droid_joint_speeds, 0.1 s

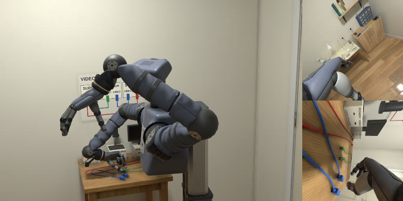R joints 62 74 -103 96 91 -115 134, 201 -463 54, -69 37 -62, -55 -82 12, 11, tips 15 28 124, 15 65 125, 6 44 74, -10 40 66, -22 39 60. L joints 35 120 9 108 121 -86 20, 337 402 549, 0 0 -100, -100 0 0, 96, tips 15 12 123, 21 -106 124, 4 -106 125, -13 -107 122, -28 -104 102. Torso joints 724. Base. Camera 254 1545 880, -11 -97 -21, -99 12 -3

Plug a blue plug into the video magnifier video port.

[-0.05, -0.05, -0.02, 0.00, -0.07, 0.05, -0.02, 0.88, 0.000, 0.000, 0.000, 0.000, 0.000, 0.000, 0.000, 0.000, 0.000, 0.000, 0.000, 0.000, 0.000, 0.000, 0.000, 0.00, 0.00, 0.00, 0.00, 0.00, 0.00, 0.00, 0.00, 0.000, 0.000, 0.000, 0.000, 0.000, 0.000, 0.000, 0.000, 0.000, 0.000, 0.000, 0.000, 0.000, 0.000, 0.000, -0.001, 0.000, 0.000, 0.00]
